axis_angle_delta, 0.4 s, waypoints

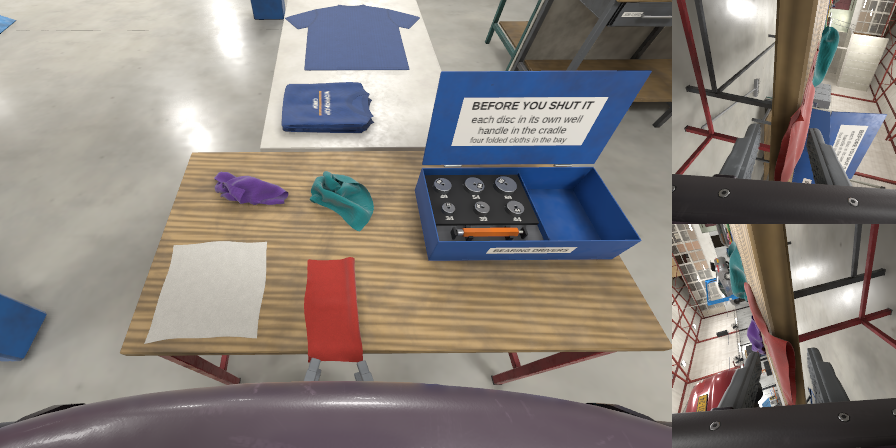R 228 -56 1, 93 28 -23, -26 6 -96, 44. L 236 46 -7, 94 -27 -20, 21 0 98, 44. Base. Head 0 56. Camera 121 0 749, 56 0 -83, 0 -100 0

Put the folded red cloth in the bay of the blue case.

right position: 2.3 0.7 -1.0; rotation: -0.70 -0.69 0.19 4.7
left position: 1.5 -0.3 -0.3; rotation: 0.18 0.95 -0.24 0.1
base: 0.0 0.0 0.0
